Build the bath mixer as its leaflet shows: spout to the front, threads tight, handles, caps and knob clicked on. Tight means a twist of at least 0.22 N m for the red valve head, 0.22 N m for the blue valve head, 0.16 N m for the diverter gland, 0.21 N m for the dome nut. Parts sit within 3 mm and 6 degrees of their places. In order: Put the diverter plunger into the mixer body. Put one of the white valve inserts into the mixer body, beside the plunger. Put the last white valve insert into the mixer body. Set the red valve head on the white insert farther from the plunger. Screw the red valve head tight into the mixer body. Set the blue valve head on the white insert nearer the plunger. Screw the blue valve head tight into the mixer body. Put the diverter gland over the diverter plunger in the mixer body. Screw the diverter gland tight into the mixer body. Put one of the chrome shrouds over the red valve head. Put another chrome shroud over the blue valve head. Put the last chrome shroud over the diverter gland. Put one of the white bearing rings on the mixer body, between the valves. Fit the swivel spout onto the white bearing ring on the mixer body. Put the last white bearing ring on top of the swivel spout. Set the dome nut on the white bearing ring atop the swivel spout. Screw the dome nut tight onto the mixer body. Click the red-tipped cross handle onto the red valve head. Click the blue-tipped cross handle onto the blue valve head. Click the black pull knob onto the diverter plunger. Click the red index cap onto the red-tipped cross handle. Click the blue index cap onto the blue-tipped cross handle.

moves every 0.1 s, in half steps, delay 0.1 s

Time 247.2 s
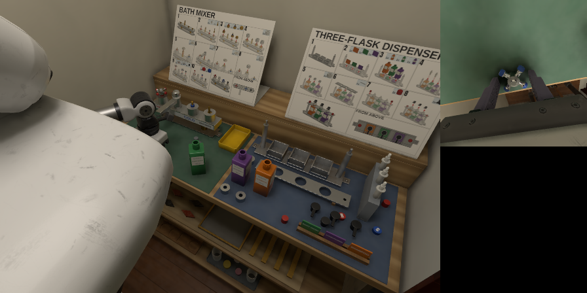C544 R435668409500600500586500449054e360609359

hold
R500500500500500500466
hold
hold
hold
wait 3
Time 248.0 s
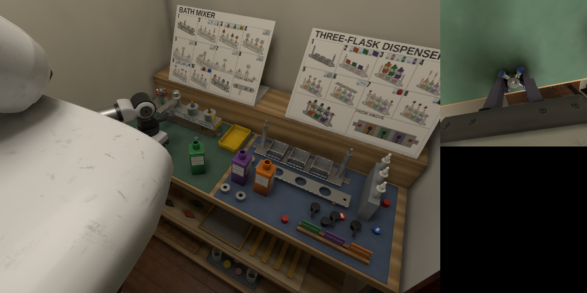C544 R435668409500600500586500449031e360609359

hold
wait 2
R500486500
R502470503
R508444514500494500500
R520420530500486500500
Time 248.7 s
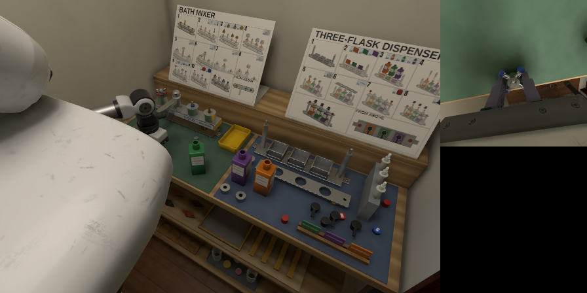C544 R436662410500600500587500450030e361606360

R534398554500474500500
R548388574500466500500
R556394588500460500500
R562410594500456500500
R564436597500454500500
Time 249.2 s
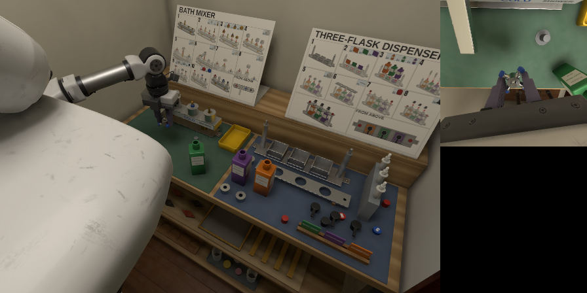C544 R448635429500600499598500479030e377590377

R562464598500454500500
R562486598502454499500
R558498591503458501500
R546510575503466501500
R533520557503474501500
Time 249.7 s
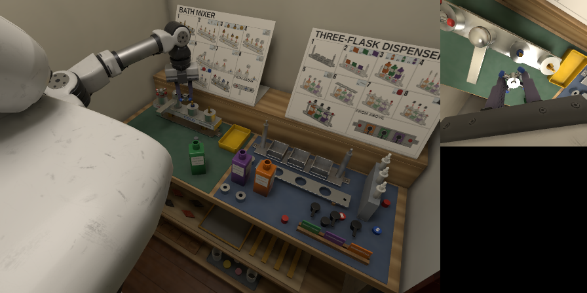C544 R464630453500600499598500517030e399586392

R517526534503484501500
R506526515
R499518503
R500508500
hold
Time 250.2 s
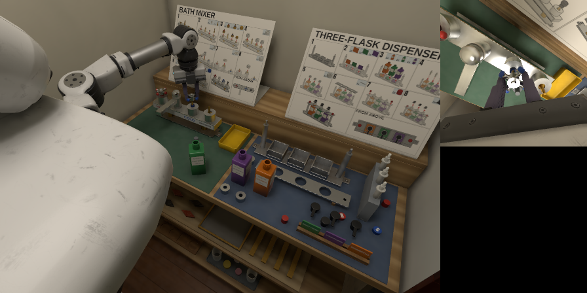C544 R466635457500600500597500524030e403588394

hold
hold
R499504498
R499510498499500498500
R498512501
R498510501
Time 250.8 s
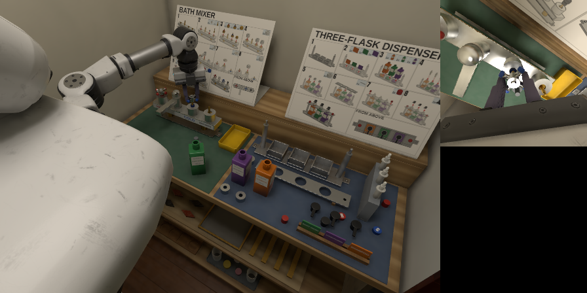C544 R466637457501600500597500524030e402589394

R500510500
R500510500
R500510500
R500510500
R500512500
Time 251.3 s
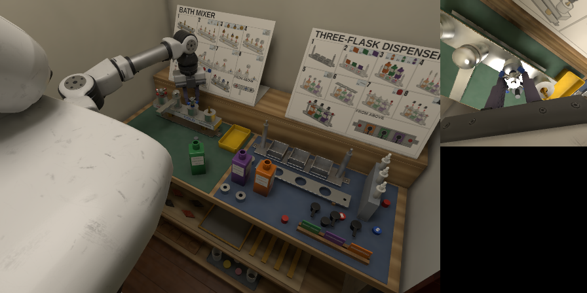C544 R466639457501600500597500524030e402590394

R500512500
R500512500
R500512500
R500516500
R500520500
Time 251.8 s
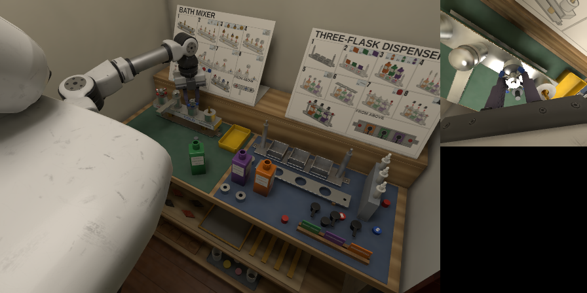C544 R466641457500600500597499524030e402591395

R500526500
R500530500
R501502502500500500500
hold
hold
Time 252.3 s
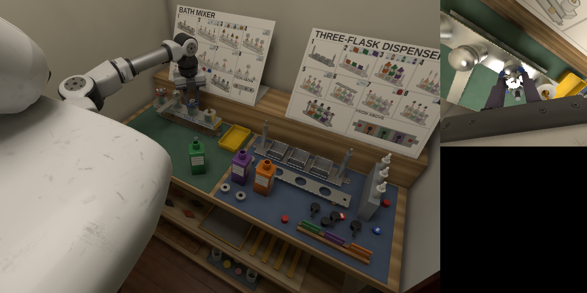C544 R466641457501600500597499524030e402591395

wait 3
R500498500
R500496500
R500494500
hold
hold
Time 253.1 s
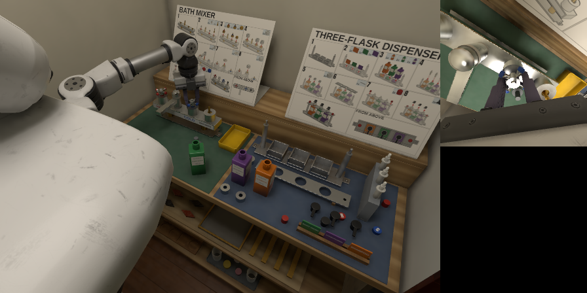C544 R466641457501600500597499524030e401591394

R500498500
hold
hold
hold
R500500500
hold
hold
hold
R500500500500500500513
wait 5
R500496500
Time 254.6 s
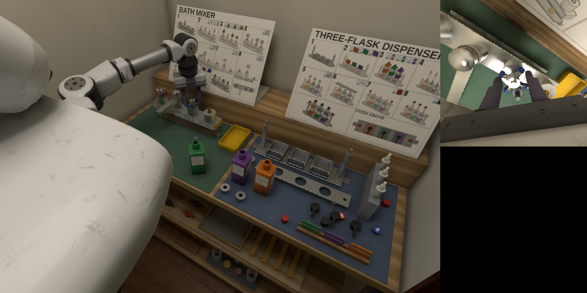C544 R466641457501600500597499524043e402591394

R500480500
R502460496
R510444489500498500500
R520438479498494501500
R537456457498488501500
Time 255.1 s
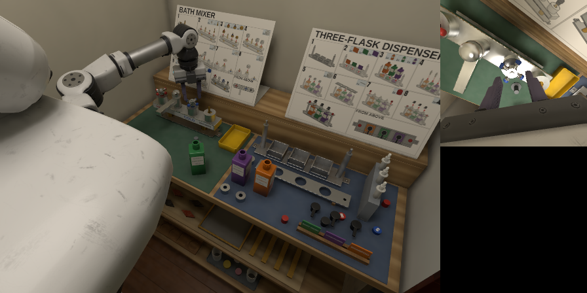C544 R468630455501600500596499526043e403586394

R554480438500484500497
R570496422500480500500
R577500413499476498500
R581500409497476499500
R581500409497476499500
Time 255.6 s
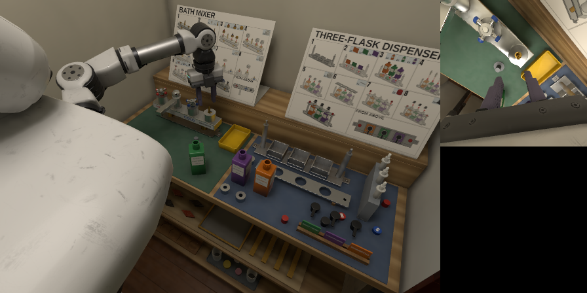C544 R486628435500600500590500544040e407581393

R581500409500476500500
R579500410500478500500
R581500409497478499500e549500516
R579500410499476498497e555508519
R579502410499476498500
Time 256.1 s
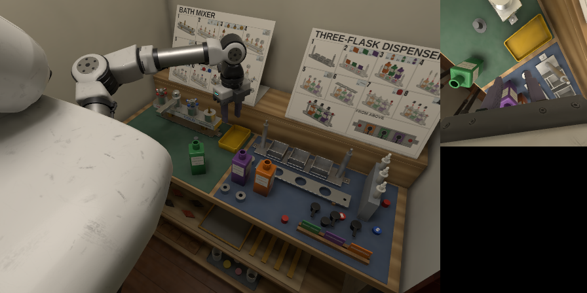C544 R505628413500600500580500560040e416578395

R579500410500476500500e571494510
R581498409498476501500e578494507
R581500409499476498500e585510510
R579502410499476498500e588514508
R579508410500478500500e590502499
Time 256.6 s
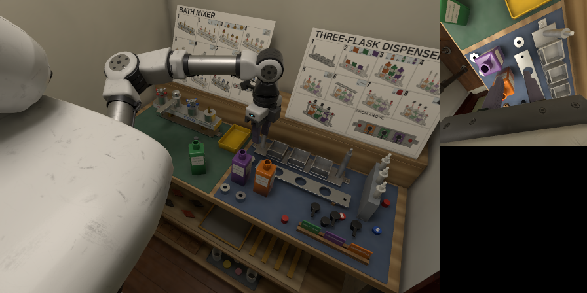C544 R529628387500600500563500578037e440579399

R580518411500476500500e593494489
R582528410499476498500e595506488
R579540410499476498500e602536491
R579550410500478500500
R579558410500476500500
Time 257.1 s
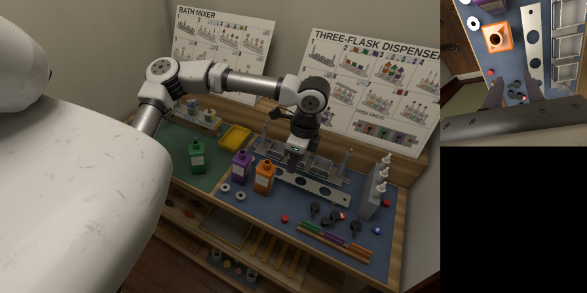C544 R550636363500600500545500589037e466583396

R578558412499476498500
R573552418499478498500
R563542430499482498500
R545528450501488497500
R527516470501492497500
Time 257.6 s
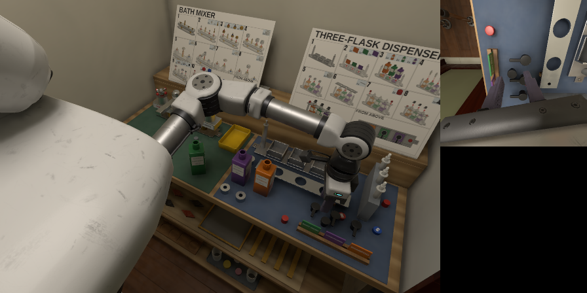C544 R567648345500600500529500596037e486586387

R512506488
R503502498
hold
hold
R501508502
R501522502
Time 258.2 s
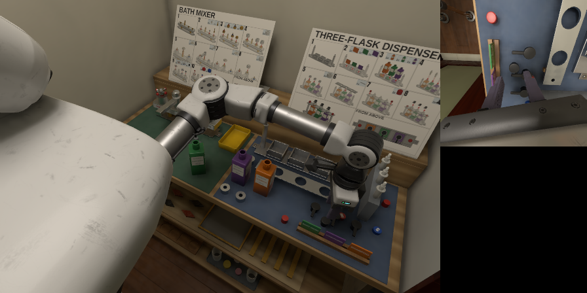C544 R569650342501600500527499596037e490587385

R501542502
R503556501498500501500
R501562502
R501558502
R499542498
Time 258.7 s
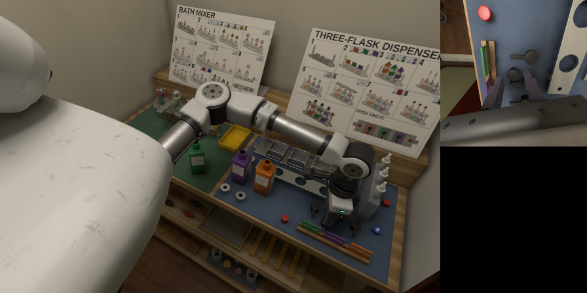C544 R570662343500600500527500596037e491594386

R499522498
R500510500
hold
hold
hold
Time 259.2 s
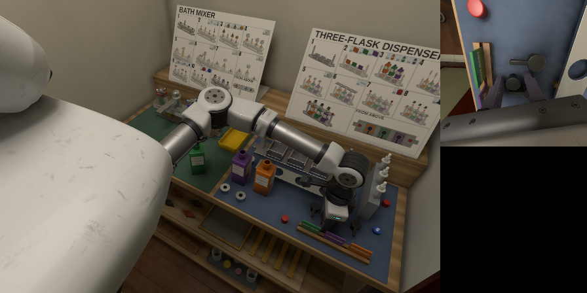C544 R570667343500600500527500596037e491596386

R500498500500500500476
hold
hold
hold
hold
hold
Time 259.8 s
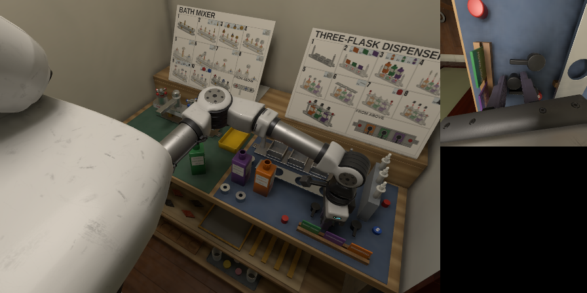C544 R570667343500600500527500596024e491596386

hold
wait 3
R498486501
R496468505
R485436518500504500500
R470406536500506500500
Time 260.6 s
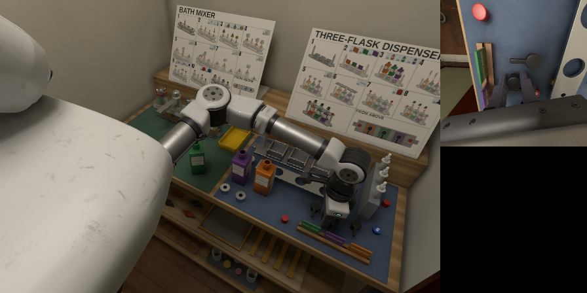C544 R569662343500600500527500596024e491594386

R449380563501508502500
R433370583501512502500
R423376594500514500500
R419392599500514500500
R418424601499514503500e404484526
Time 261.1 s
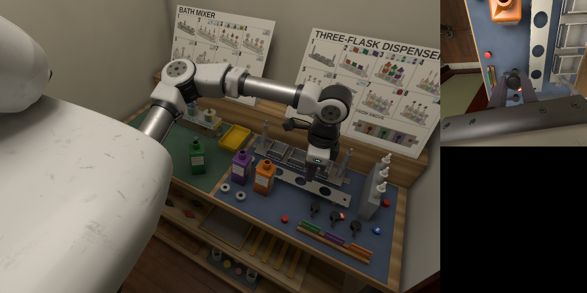C544 R551629365501600500538499593024e465578394

R418454601499514503500
R418480601501514502500
R418494601501514502500
R418500601501514502500
R420502600500514500500
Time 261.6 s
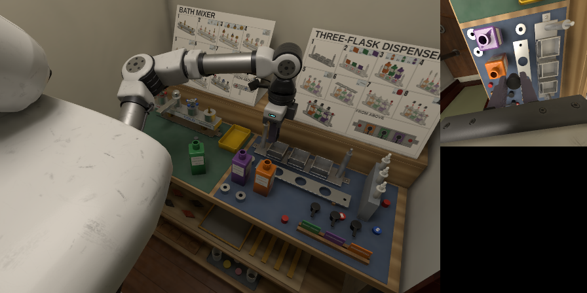C544 R529622392500600500549500587024e441581400

R419500599500514500500
R419500599501514502500
R420500600501514502500
R420500600500514500500
R418500601502514499500e444494487
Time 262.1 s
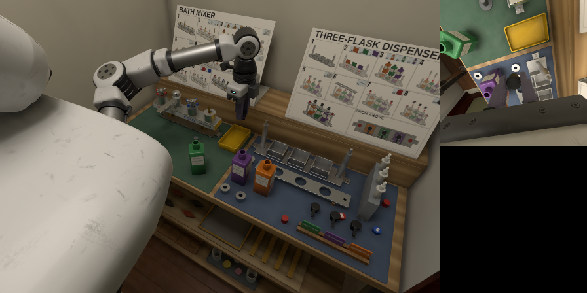C544 R507622418500600499560500580024e422586400

R418500601503514501500e449486484
R419500599503514501500e461496488
R424500596500514500500
R435506582500512500500
R449510563501508502500
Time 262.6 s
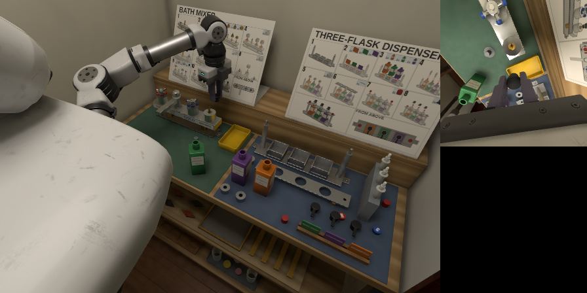C544 R487623443501600499570500572024e412586397

R470520536503506501500
R489524516
R496518505
hold
hold
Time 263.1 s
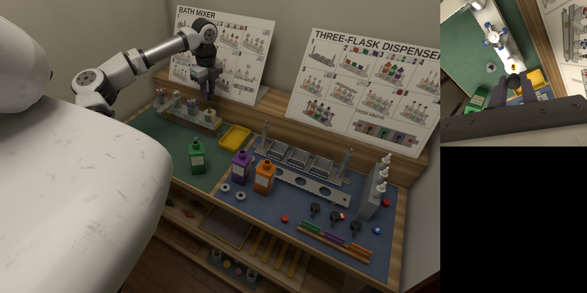C544 R482627448500600500572499570024e410588397

hold
R502502499
R501508497
R499512498498500501500
R500512500
R500510500
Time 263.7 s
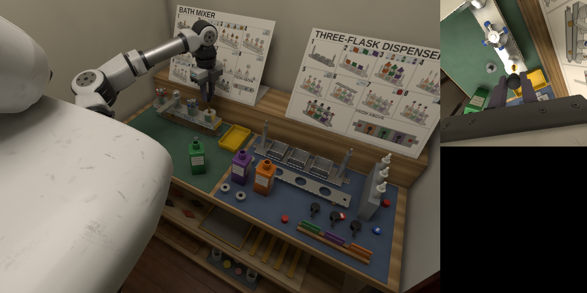C544 R482629447500600500572500570024e410589397

R500510500
R500512500
R500512500
R500512500
R500512500
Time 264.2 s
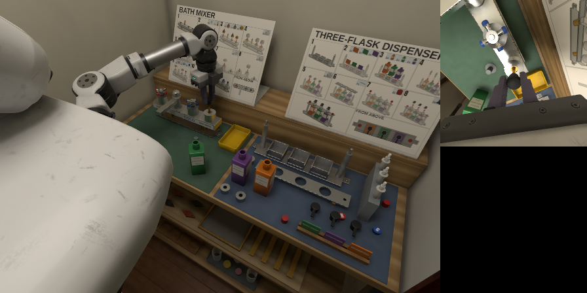C544 R483632447500600500572500570024e410591398

R500512500
R500512500
R500510500
R500510500
R500512500
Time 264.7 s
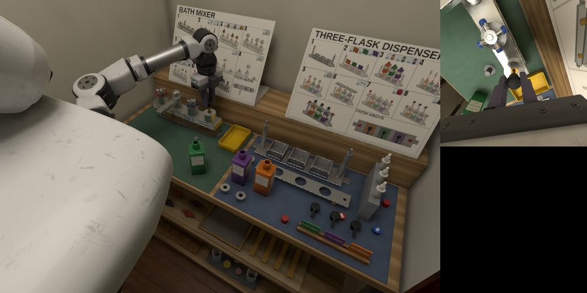C544 R483635447500600500572500570024e409592398

R500512500
R500510500
hold
hold
hold
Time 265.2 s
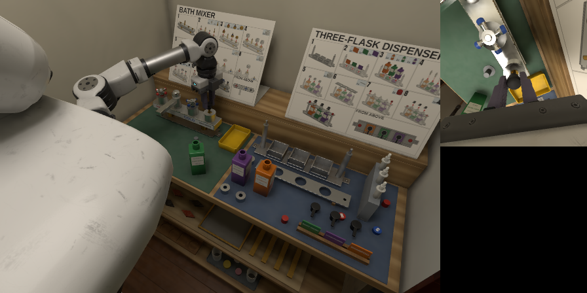C544 R483637447500600500572500570024e409593398

R500502500
R500506500
R500510500
R500514500
R500518500
R500522500
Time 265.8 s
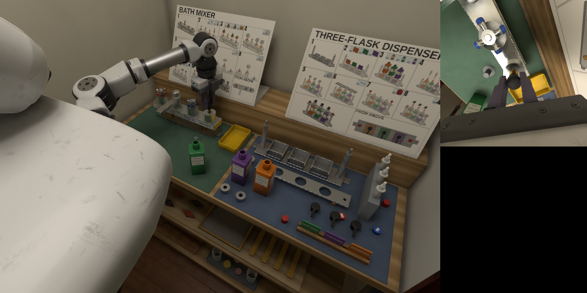C544 R483637447500600500572500570024e409593398

R500526500
R501502502500500500500
hold
hold
R499502498
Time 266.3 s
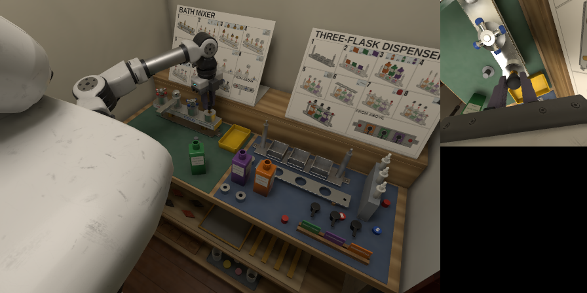C544 R483637448500600500572499570024e409593398

hold
hold
R500496500498500501500
R500490500
R500490500
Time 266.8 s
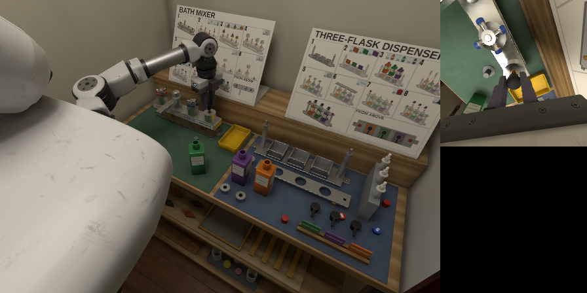C544 R483637447500600500572500570024e409593398

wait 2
R500500500500500500513
hold
R500486500
R501468497500500500512
R508454490500498500500
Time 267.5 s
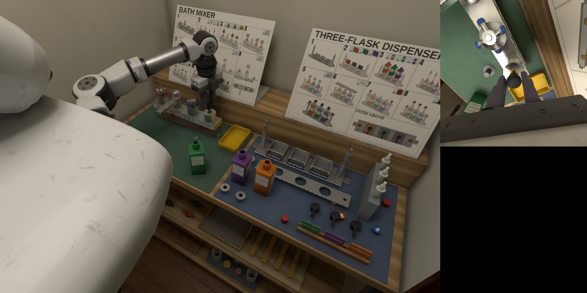C544 R483634448500600500572500570037e409591398

R520450479
R541466460500494500500
R559486442501490502500
R575498426498488501500
R584502418498488501497
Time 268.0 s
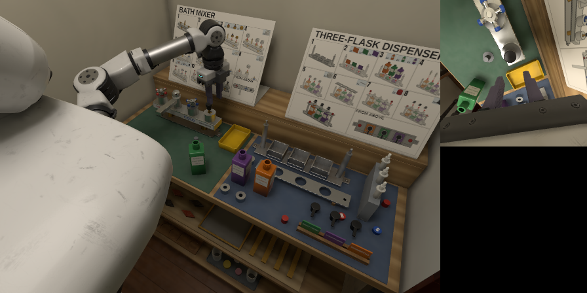C544 R493626438500600501568500574036e415586398

R587504414500488500500
R587506414500488500500
R587510414499486498500
R588516413499486498500
R588520413499488498500
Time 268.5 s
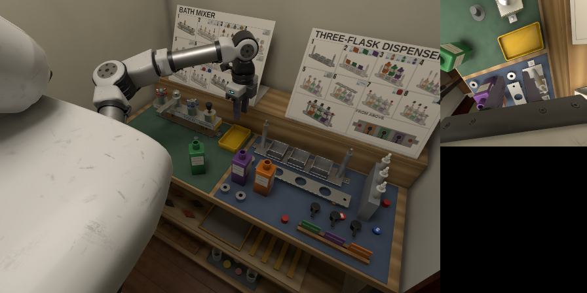C544 R516628415500600500558500581033e430584400

R587522414500488500497
R587526414500486500500
R587532414499486498500
R587536414499488498500
R587538414500488500500
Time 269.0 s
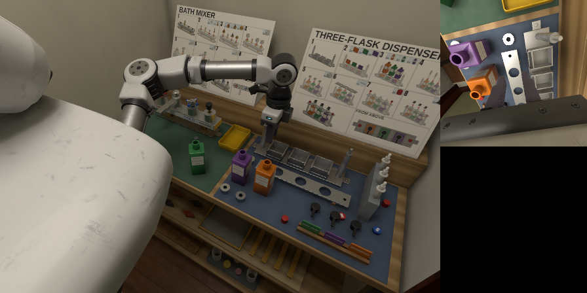C544 R539635393500600500548500588030e452584399

R587536414500488500500
R587536414499488498500
R587534414499486498500
R588530416499486498500
R589524415499488498500
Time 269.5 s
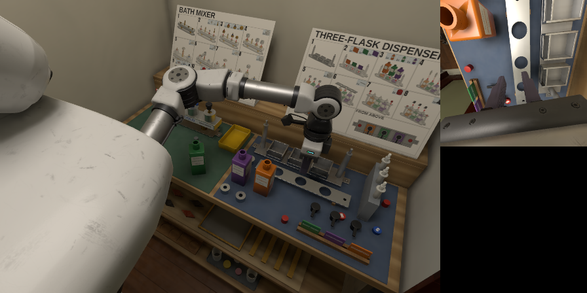C544 R562644370499600500537500593030e478587392

R587522414500488500500
R579518421502488499500
R569512432501490497500
R551508452499492498500
R531506470
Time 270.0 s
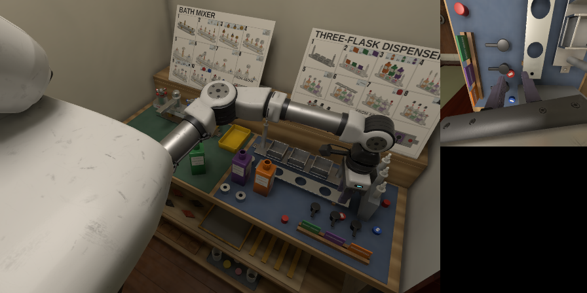C544 R582649351500600500528500596030e496589380

R515502486
hold
hold
hold
R500510500502498499497
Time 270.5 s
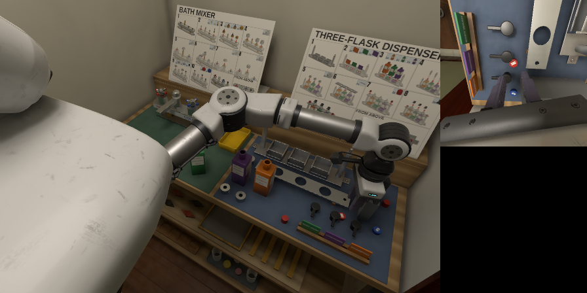C544 R586650347500600500526500597030e501590377

R500524500
R499546503500500500500
R499562503
R498568501
R500560500
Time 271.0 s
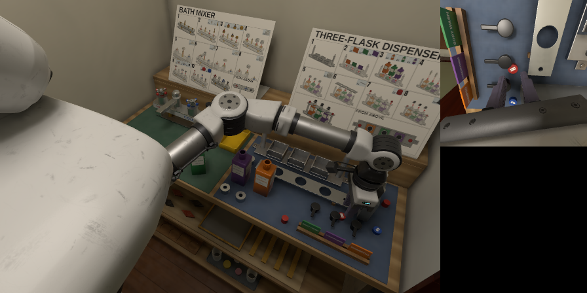C544 R586662348500600500526500597027e501596378

R500544500
R500524500
R500510500
hold
hold
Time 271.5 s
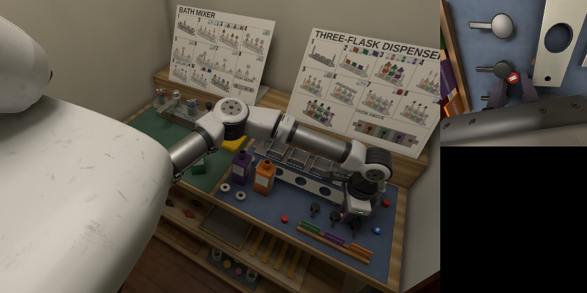C544 R586668348500600500526500597027e501599378

hold
R500500500500500500483
hold
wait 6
R501498502
R502494503
